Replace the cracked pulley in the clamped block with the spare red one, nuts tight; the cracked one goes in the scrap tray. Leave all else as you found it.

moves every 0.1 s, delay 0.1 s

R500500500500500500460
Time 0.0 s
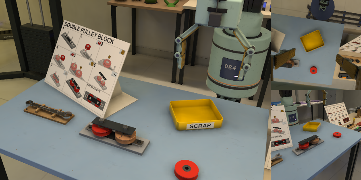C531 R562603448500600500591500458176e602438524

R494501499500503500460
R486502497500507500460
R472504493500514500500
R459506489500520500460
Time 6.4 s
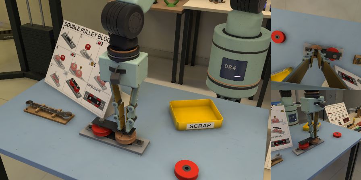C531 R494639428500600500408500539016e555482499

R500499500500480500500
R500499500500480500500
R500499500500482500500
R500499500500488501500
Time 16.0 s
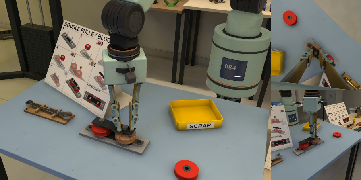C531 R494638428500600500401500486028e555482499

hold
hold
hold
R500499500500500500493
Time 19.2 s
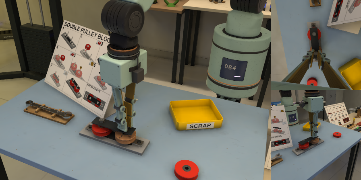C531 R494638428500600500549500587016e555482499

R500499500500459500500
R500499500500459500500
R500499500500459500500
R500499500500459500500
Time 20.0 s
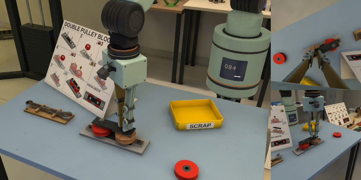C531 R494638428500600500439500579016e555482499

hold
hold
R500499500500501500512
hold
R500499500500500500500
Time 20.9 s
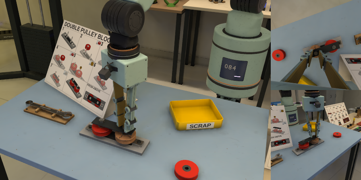C531 R494637428500600500440500580028e555482499

R500500500500539500500
R500500500500542500500
R500500500500542500500
R500500500500541500500
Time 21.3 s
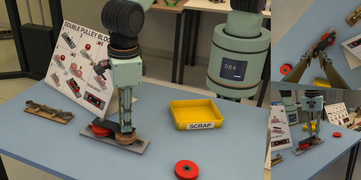C531 R494637428500600500487500599028e555482499

R500500500500541500500
R500500500500541500500
R500500500500541500500
R500500500500541500500
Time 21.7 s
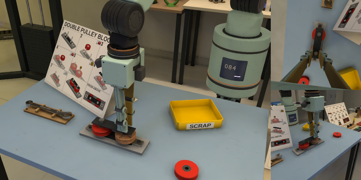C531 R494637428500600500554500584028e555482499

R500500500500541500500
R500500500500541500500
R500500500500541500500
R500500500500541500500
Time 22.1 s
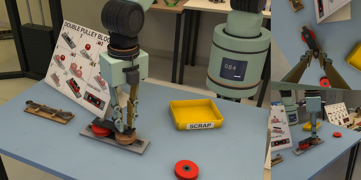C531 R494637428500600500590500544028e555482499

R500500500500541500500
R500500500500541500500
R500500500500541500500
R500500500500540500500
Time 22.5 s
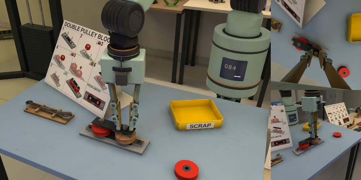C531 R494637428500600500597500475028e555482499

R500500500500540500500
R500500500500541500500
R500500500500541500500
R500500500500541500500
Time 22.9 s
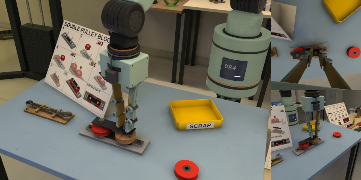C531 R494637428500600500565500424028e555482499

R500500500500541500500
R500500500500541500500
R500500500500541500500
R500500500500541500500
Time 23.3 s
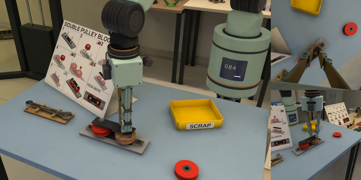C531 R494637428500600500508500400028e555482499

R500500500500541500500
R500500500500541500500
R500500500500541500500
R500500500500541500500
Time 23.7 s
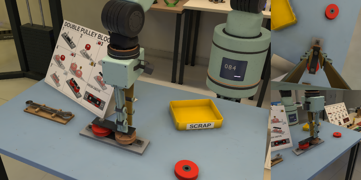C531 R494637428500600500448500414028e555482499

R500500500499541500500
R500500500499541500500
R500499500500541500500
R500500500500535500500
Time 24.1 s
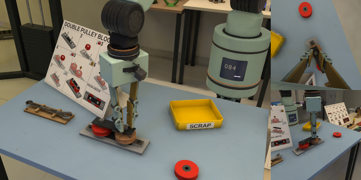C531 R494637428500600500411500454028e555481499

R500500500500520500500
hold
hold
R500500500500499500482
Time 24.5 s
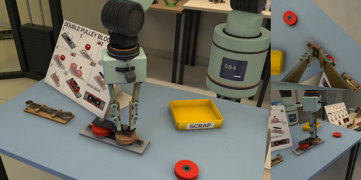C531 R494637428500600500401500486028e555481499

hold
hold
hold
hold
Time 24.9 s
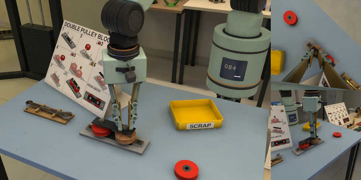C531 R494637428500600500401500485017e555481499

hold
R500500500500495500493
R500500500500480500500
R500500500500465500504
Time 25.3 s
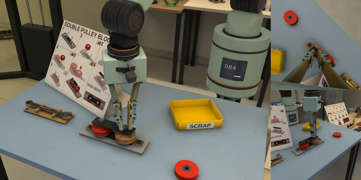C531 R494637428500600500402500483016e555482499

R500500500500459500500
R500500500500459500500
R500500500500459500500
R500500500500459500500
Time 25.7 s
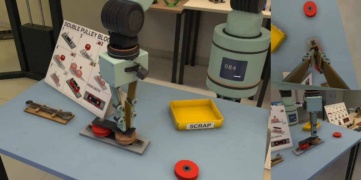C531 R494637428500600500426500432016e555482499

R500500500500459500500
R500500500500459500500
R500500500500459500500
R500500500500460500500
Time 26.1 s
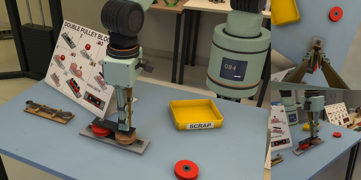C531 R494637428500600500488500401016e555482499

R500500500500459500500
R500500500500459500500
R500500500500459500500
R500500500500459500500
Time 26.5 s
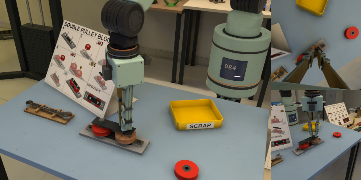C531 R494637428500600500548500412016e555482499

R500500500500459500500
R500500500500459500500
R500500500500459500500
R500500500500459500500
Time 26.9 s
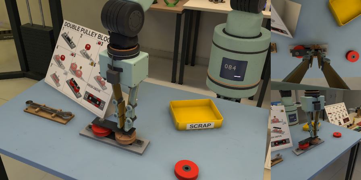C531 R494637427500600500590500457016e555482499

R500500500500459500500
R500500500500460500500
R500500500500459500500
R500500500500459500500
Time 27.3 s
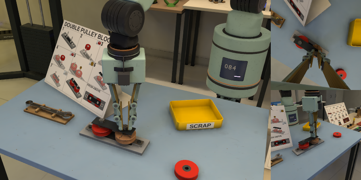C531 R494637427500600500599500517016e555482499

R500500500500459500500
R500500500500459500500
R500500500500459500500
R500500500500459500500
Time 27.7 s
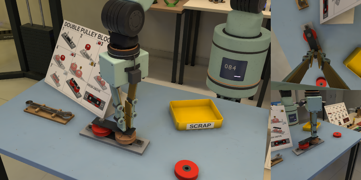C531 R494637428500600500570500572016e555481499

R499500500500459500500
R499500500500459500500
R499500500500459500500
R500500500500459500500
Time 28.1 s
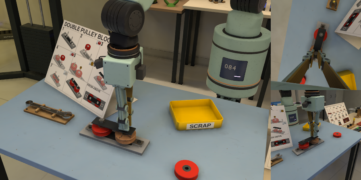C531 R494637428500600500515500599016e555481499

R500500500500459500500
R500500500500460500500
R499500500500460500500
R499500500500470500500
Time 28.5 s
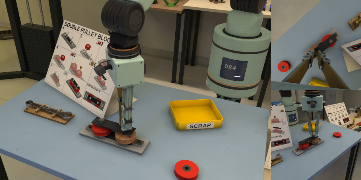C531 R494637428500600500462500592016e555481499

R499500500500486500500
hold
hold
R500500500500501500512
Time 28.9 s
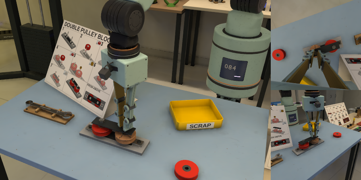C531 R494637428500600500438500578016e555481499

hold
hold
R500500500500500500500
R500500500500504500500
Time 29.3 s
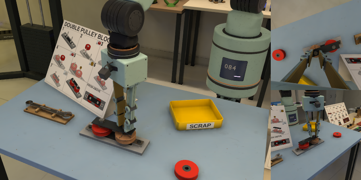C531 R494637428500600500438500579028e555481499

R500500500500518500500
R500500500500533500500
R500500500500540500500
R500500500500540500500
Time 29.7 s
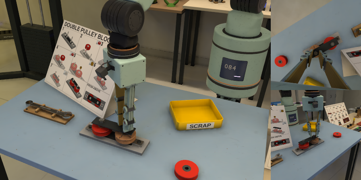C531 R494637428500600500460500592028e555481499

R500500500500540500500
R500500500500540500500
R500500500500540500500
R500500500500540500500
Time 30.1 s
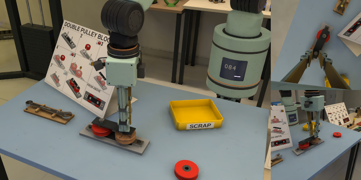C531 R494637428500600500520500598028e555481499

R500500500500540500500
R500500500500540500500
R500500500500540500500
R500500500500540500500
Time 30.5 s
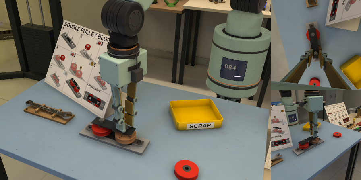C531 R494637428500600500578500563028e555481499

R500500500500539500500
R500500500500540500500
R500500500500540500500
R500500500500540500500
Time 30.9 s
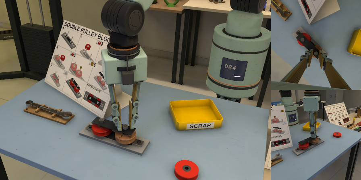C531 R494637428500600500599500515028e555481499

R500500500500540500500
R500500500500540500500
R500500500500540500500
R500500500500539500500
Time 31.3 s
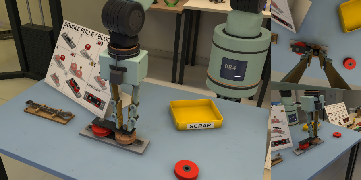C531 R494637428500600500586500449028e555481499

R500500500500532500500
R500500500500516499500
R500500500500504499500
R500500500500500500500
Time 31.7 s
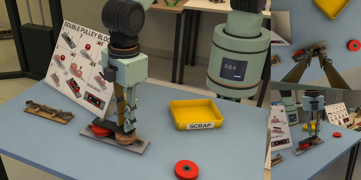C531 R494637428500600500562500421028e555481499

R500500499500499500483
hold
R500501500500500500500
hold
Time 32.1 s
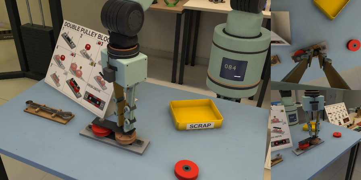C531 R494637427500600500562500422017e555482499

hold
hold
R500500500500492500493
R500499500500476500500
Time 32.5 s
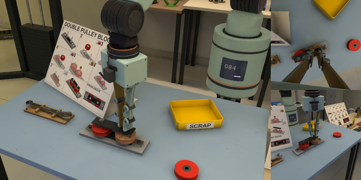C531 R494637427500600500562500421016e555481499

R500499501500464500504
R500499501500461500500
R500499501500461500500
R500499500500460500500
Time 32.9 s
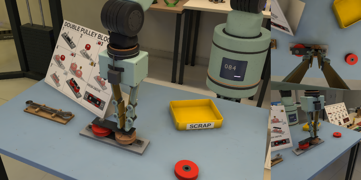C531 R494637427500600500590500457016e555482499

R500498501500459500500
R500498501500460500500
R500498501500460500500
R500498501500460500500
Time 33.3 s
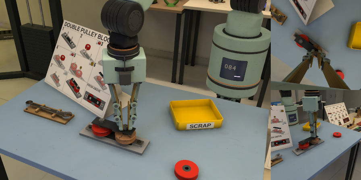C531 R494637427500600500599500517016e555481499

R500498501500460500500
R500498501500460500500
R499497501500460501500
R499497501500460501500
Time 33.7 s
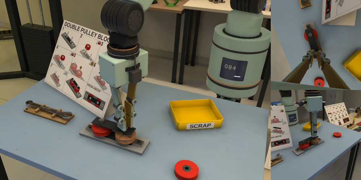C531 R494637427500600500566500575016e555481499

R499497500500460500500
R499497500500460500500
R499497500500460501500
R499496500500460501500
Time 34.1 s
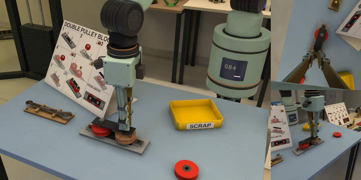C531 R494637428501600500519500598016e555481499

R499496500500460500500
R499496500500465500500
R500500500500480500500
hold
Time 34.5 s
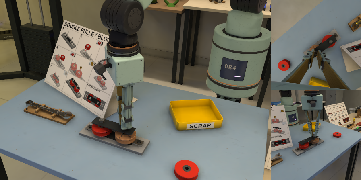C531 R494636428500600500458500591016e555481499

hold
hold
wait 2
R500501500
hold
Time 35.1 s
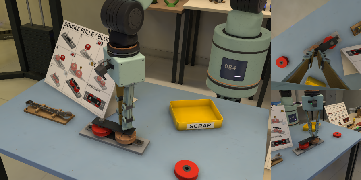C531 R494636428500600500457500590016e555481499

hold
hold
R500491500
R499484498500504500500
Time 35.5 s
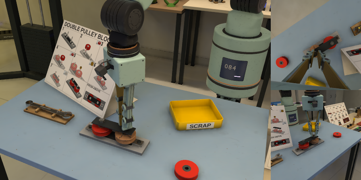C531 R494635428500600500457500590016e556481500

R496483492500516500500
R493490486500529500500
R491497483500536500500
R490499481500538500500
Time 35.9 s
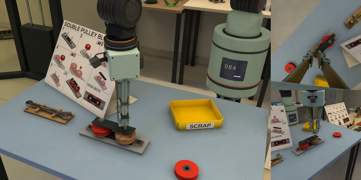C531 R491630423500600500493500600016e556482498

R490501481500539501500
R490501482500539501500
R490502482499539501500
R491502483499539501500
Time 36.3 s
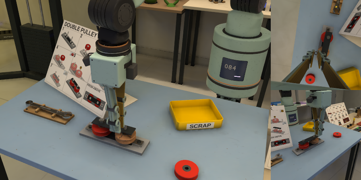C531 R487630415500600501550499587016e553489494

R492505485499538501500
R494506487499538501500
R494510489499539501500
R496512491499539500500
